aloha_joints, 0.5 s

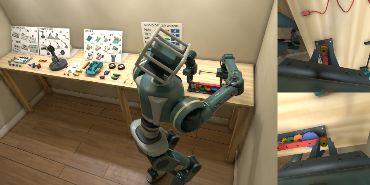R joints 94 -4 -101 52 -79 84 11, 545 44 79, -1 0 -100, 69 -72 0, 25. L joints 77 56 -77 120 84 -96 -10, 391 219 78, 0 1 -100, 96 29 0, 25. Torso joints 324. Base. Camera -378 -743 1067, 26 71 -66, 88 -45 -14
[1.336, 0.970, -1.338, 2.086, 1.474, -1.675, -0.180, 0.23, 1.643, -0.068, -1.767, 0.905, -1.385, 1.462, 0.195, 0.23, 0.324, 0.000, 0.000, 0.000]

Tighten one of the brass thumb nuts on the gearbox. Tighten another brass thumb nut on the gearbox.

[1.355, 0.965, -1.362, 2.080, 1.480, -1.664, -1.295, 0.15, 1.662, -0.069, -1.807, 0.907, -1.344, 1.445, 1.302, 0.15, 0.324, 0.000, 0.000, 0.000]
